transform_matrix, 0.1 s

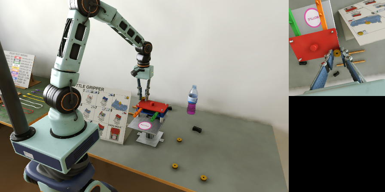R 434 -168 232, 0 0 -100, -4 100 0, 24. Base. Camera -457 -562 743, 81 35 -46, 40 -92 0
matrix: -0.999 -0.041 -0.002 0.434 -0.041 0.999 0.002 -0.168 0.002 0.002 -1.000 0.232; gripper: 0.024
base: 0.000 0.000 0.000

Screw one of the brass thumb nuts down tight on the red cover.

matrix: -0.901 0.434 -0.001 0.435 0.434 0.901 0.002 -0.169 0.002 0.002 -1.000 0.232; gripper: 0.015
